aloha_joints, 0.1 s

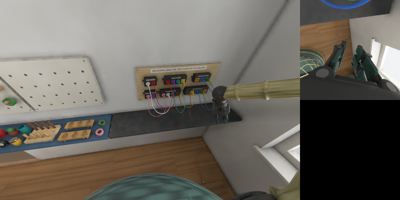R joints 162 60 -2 126 -92 -75 66, 507 -554 883, -11 -38 -92, -38 -84 39, 30. Torso joints 575. Base. Camera 134 -12 1433, 76 -10 -65, -13 -99 0
[2.826, 1.051, -0.042, 2.191, -1.599, -1.317, 1.148, 0.27, 0.575, 0.000, 0.000, 0.000]

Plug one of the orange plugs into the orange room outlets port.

[2.890, 1.099, -0.176, 2.169, -1.559, -1.202, 1.176, 0.27, 0.576, 0.000, 0.000, 0.000]
